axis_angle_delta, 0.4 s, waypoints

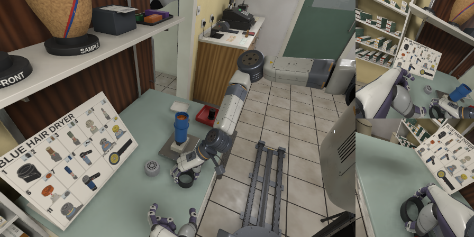R 501 56 22, 0 1 -100, 85 53 0, 59, tips 15 10 125, 24 84 125, 5 85 125, -10 41 61, -21 40 54. L 449 277 233, 30 -81 -50, -94 -35 0, 52, tips 15 -1 124, 15 -92 125, 6 -43 75, -10 -40 66, -22 -39 59. Base. Camera 364 458 688, 32 -70 -64, -90 -44 3

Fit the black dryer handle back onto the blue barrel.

right position: 0.0 0.0 0.5; gripper: 4.4; thumb: 0.5 5.1 -1.8; index: -0.3 -2.9 -0.6; middle: 0.0 -2.7 -0.7; ring: 0.0 0.1 -0.4; little: 0.0 0.1 -0.3
left gripper: 5.2; thumb: 0.0 0.0 0.0; middle: -0.1 0.0 -0.1; ring: 0.0 -0.1 -0.1; little: 0.0 0.0 0.0
base: 0.0 0.0 0.0
